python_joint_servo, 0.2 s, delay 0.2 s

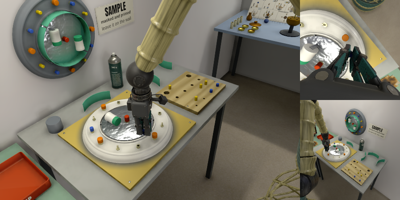R joints 140 -6 5 113 4 -28 10, 676 -140 89, -1 0 -100, 10 100 -1, 10. Torso joints 630. Base. Camera 577 495 691, 9 -80 -59, -100 -9 -3
arm.servo_j([2.445, -0.113, 0.083, 1.969, 0.065, -0.482, 0.175])
arm.gripper.move(0.010)
torso.move(0.630)
base.move(0.000, 0.000, 0.000)

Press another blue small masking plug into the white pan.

arm.servo_j([2.399, -0.146, 0.104, 1.904, 0.082, -0.492, 0.201])
arm.gripper.move(0.000)
